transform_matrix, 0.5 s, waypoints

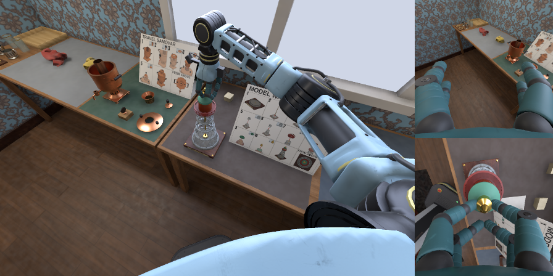R 593 -181 318, 3 -1 -100, 64 -77 2, 17, tips 19 -16 131, 19 17 131, -19 7 128, -19 -7 128. L 471 501 508, 91 16 -38, 17 -98 0, 112, tips 19 66 131, 19 -66 131, -19 -66 131, -19 66 131. Base. Head -18 54. Camera 124 -21 722, 56 -18 -81, -31 -95 0
right matrix: 0.771 0.636 0.029 0.593 0.636 -0.771 -0.008 -0.181 0.017 0.025 -1.000 0.318; gripper: 0.017; thumb: 0.019 -0.016 0.131; index: 0.019 0.017 0.131; middle: -0.019 0.007 0.128; ring: -0.019 -0.007 0.128
left matrix: 0.370 0.173 0.913 0.471 0.068 -0.985 0.159 0.501 0.926 0.003 -0.377 0.508; gripper: 0.112; thumb: 0.019 0.066 0.131; index: 0.019 -0.066 0.131; middle: -0.019 -0.066 0.131; ring: -0.019 0.066 0.131
base: 0.000 0.000 0.000
head: -0.315 0.943

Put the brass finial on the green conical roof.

right matrix: 0.811 -0.584 -0.001 0.591 -0.584 -0.811 -0.024 -0.158 0.013 0.020 -1.000 0.318; gripper: 0.002; thumb: 0.019 -0.009 0.129; index: 0.019 0.004 0.126; middle: -0.019 0.006 0.127; ring: -0.019 -0.006 0.127
left matrix: 0.370 0.173 0.913 0.470 0.067 -0.985 0.160 0.501 0.927 0.002 -0.376 0.509
head: -0.315 0.941
